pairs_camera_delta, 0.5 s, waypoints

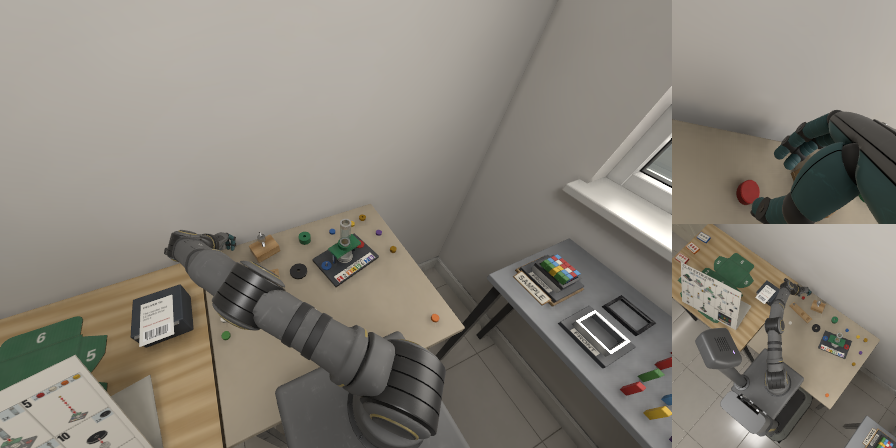R -343 93 856, -2 65 76, 25 -73 63, 39, tips 12 13 104, 18 65 105, 4 65 105. Base. Camera 749, 0 -67 -74

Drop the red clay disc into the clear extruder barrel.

position x=+1 y=+13 z=+15 rotation rx=+0.0 ry=-0.2 rz=+0.1 grip=-5 thumb thumb_x=+1 thumb_y=+2 thumb_z=+0 index index_x=+0 index_y=-2 index_z=+0 middle middle_x=+0 middle_y=-2 middle_z=+0 | base forward=+0 left=+0 turn_left=+0.0
